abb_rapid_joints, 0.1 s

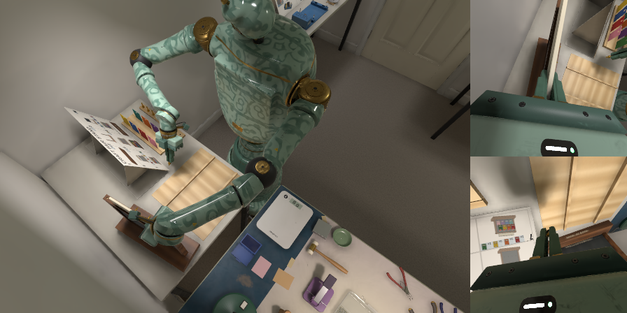R joints 68 46 -90 120 65 -77 93, 433 -132 123, 37 22 -90, -20 97 16, 5. L joints 91 14 -84 34 139 -83 141, 670 97 275, 14 -58 -81, -97 -23 0, 8. Torso joints 377. Base. Camera 668 477 1156, -36 -34 -87, -68 73 0
T_ROB_R: MoveAbsJ [67.5,46.1,-90.4,119.9,65.1,-76.6,93.3], vmax, fine, tool0;
T_ROB_R: g_MoveTo 4.8;
T_ROB_L: MoveAbsJ [90.5,13.7,-84.2,33.7,139.1,-82.8,141.0], vmax, fine, tool0;
T_ROB_L: g_MoveTo 7.6;
Set_torso [377.0];
Set_base [0.0,0.0,0.0];

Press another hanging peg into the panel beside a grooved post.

T_ROB_R: MoveAbsJ [64.0,38.8,-88.7,115.9,51.7,-74.8,100.0], vmax, fine, tool0;
T_ROB_R: g_MoveTo 0.0;
T_ROB_L: MoveAbsJ [89.7,12.7,-84.1,31.6,139.1,-82.9,139.7], vmax, fine, tool0;
T_ROB_L: g_MoveTo 0.0;
Set_base [0.2,0.1,0.0];
